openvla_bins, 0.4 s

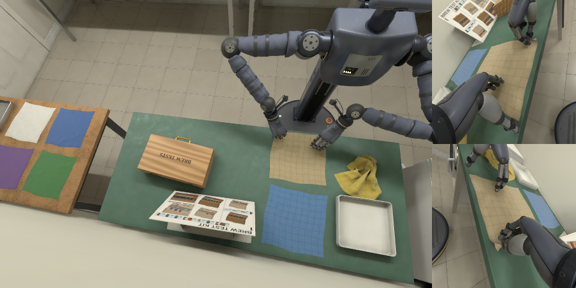R 342 -55 1215, 10 36 93, 56 75 -35, 0, tips 16 57 119, 24 60 124, 5 44 120, -10 43 56, -22 42 51. L 555 -27 1165, 10 35 93, 80 -59 13, 96, tips 14 13 123, 22 -104 125, 4 -105 126, -12 -100 123, -28 -100 104. Base. Camera 1960, -10 -35 -93

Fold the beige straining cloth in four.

128 128 128 128 128 128 0 128 128 128 128 128 128 128 128 128 128 128 128 128 128 128 128 128 129 128 128 128 202 128 116 129 128 142 129 128 139 128 128 137 128 128 134 131 128 128 128
